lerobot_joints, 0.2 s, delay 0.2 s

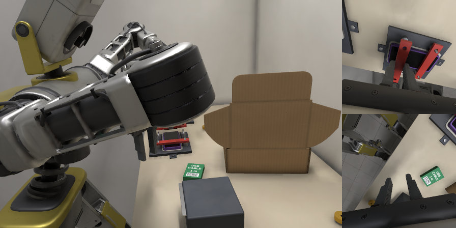R joints 108 18 -91 130 -74 83 -31, 241 -20 112, 0 0 -100, 62 79 0, 32. L joints -40 124 32 127 116 -73 -127, 294 260 67, -25 -1 -97, 7 -100 -1, 19. Torso joints 361. Base. Camera 333 -579 423, -4 94 -35, 100 1 -9
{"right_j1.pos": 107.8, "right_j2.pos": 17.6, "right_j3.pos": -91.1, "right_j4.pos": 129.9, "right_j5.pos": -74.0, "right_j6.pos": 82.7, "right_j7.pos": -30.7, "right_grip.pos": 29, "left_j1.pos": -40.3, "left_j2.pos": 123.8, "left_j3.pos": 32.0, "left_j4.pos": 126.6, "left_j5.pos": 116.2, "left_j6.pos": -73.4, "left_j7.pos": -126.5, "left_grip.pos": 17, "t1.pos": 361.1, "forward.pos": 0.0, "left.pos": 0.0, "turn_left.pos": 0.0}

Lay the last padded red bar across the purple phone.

{"right_j1.pos": 107.8, "right_j2.pos": 17.6, "right_j3.pos": -91.1, "right_j4.pos": 129.9, "right_j5.pos": -74.0, "right_j6.pos": 82.7, "right_j7.pos": -30.7, "right_grip.pos": 29, "left_j1.pos": -40.6, "left_j2.pos": 123.7, "left_j3.pos": 32.2, "left_j4.pos": 126.6, "left_j5.pos": 116.1, "left_j6.pos": -73.2, "left_j7.pos": -127.8, "left_grip.pos": 10, "t1.pos": 361.1, "forward.pos": 0.0, "left.pos": 0.0, "turn_left.pos": 0.0}
